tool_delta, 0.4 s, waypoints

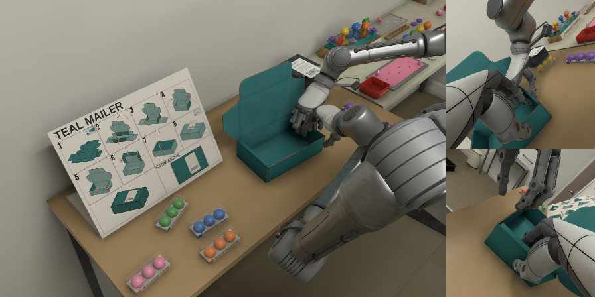R 263 879 1037, -11 99 -5, -68 -11 -72, 5, tips 18 44 131, 25 66 135, 6 64 133, -11 61 130. L 288 809 934, -9 96 25, 30 26 -92, 44, tips 14 -21 134, 25 -81 135, 7 -81 135, -11 -81 131. Base. Camera 916, 0 68 73, 100 0 0

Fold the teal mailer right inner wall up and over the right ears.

R500500506501501500495t503527487i497480492m500493497r500498499 L533494523501499497499t500500500i500500500m500501500r500500500 B500500500
